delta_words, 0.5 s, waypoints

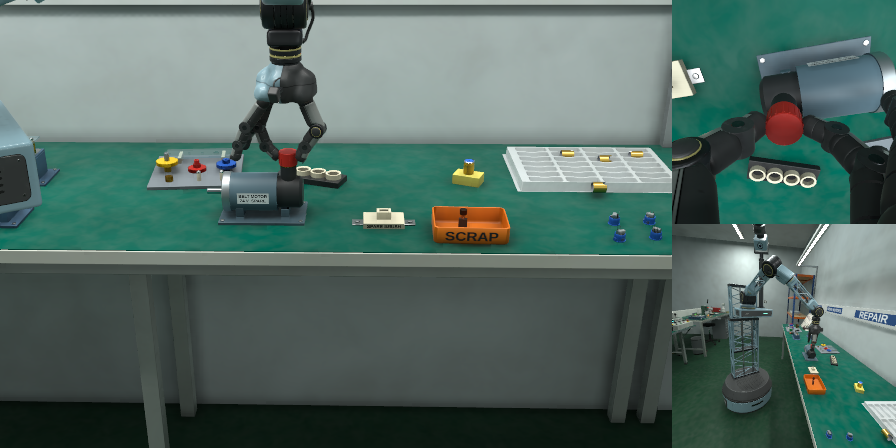R -96 544 1552, 0 100 1, -97 -1 24, 29, tips 0 -27 175, 30 97 176, 0 25 177, -30 100 174. Base. Camera 681, 0 41 91, 100 1 0

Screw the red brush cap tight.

R right 1 cw 55 close 15t500523491i500499500m500463483r500495502 B500500500
